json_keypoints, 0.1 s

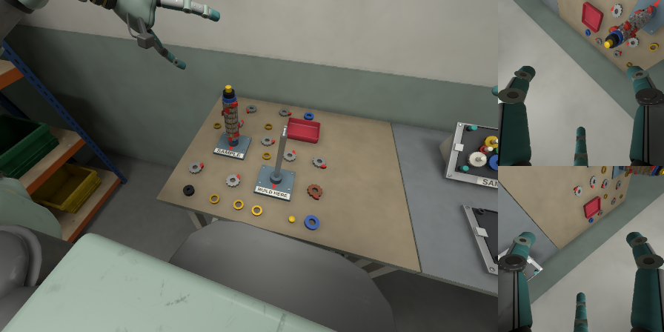R 506 -327 376, 54 46 -71, 54 45 71, 142, tips 0 -82 147, 71 41 147, -71 41 147. L 544 318 406, 71 -46 -54, -45 29 -84, 142, tips 0 82 147, 71 -41 147, -71 -41 147. Base. Head 19 53. Camera 95 24 579, 57 20 -80, 32 -95 0
{"right": {"points": [441.6, -381.6, 460.6, 462.3, -363.5, 318.5, 550.2, -289.9, 433.0], "thumb": [0.0, -81.9, 146.7], "index": [70.7, 40.8, 146.7], "middle": [-70.8, 40.8, 146.7]}, "left": {"points": [459.4, 372.6, 470.6, 507.7, 341.0, 337.8, 581.0, 294.1, 474.6], "thumb": [0.0, 82.0, 146.6], "index": [71.1, -41.0, 146.6], "middle": [-71.1, -41.0, 146.5]}, "base": [0.0, 0.0, 0.000], "head": [0.330, 0.920]}

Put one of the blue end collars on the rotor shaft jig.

{"right": {"points": [441.5, -381.9, 459.9, 462.2, -363.7, 317.8, 550.2, -290.2, 432.4], "thumb": [0.0, -81.8, 146.7], "index": [70.7, 40.8, 146.8], "middle": [-70.7, 40.8, 146.8]}, "left": {"points": [450.5, 377.4, 464.7, 485.8, 352.5, 326.4, 568.3, 293.9, 453.1]}}
